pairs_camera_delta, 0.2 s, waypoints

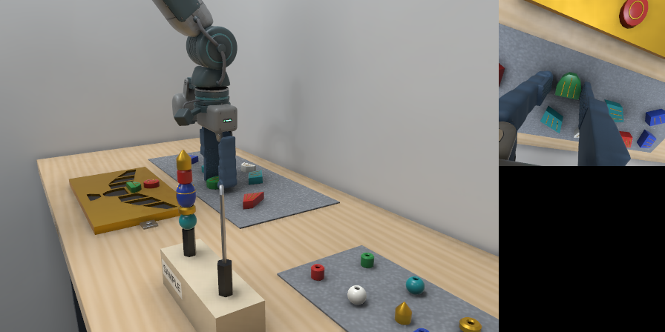R -72 18 840, -1 94 33, -52 -29 80, 49. Base. Camera 269, -2 -96 -28

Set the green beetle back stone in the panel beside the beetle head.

position x=+0 y=+0 z=+0 rotation rx=+0.4 ry=-0.1 rz=+0.3 grip=-14 | base forward=+0 left=+0 turn_left=+0.0
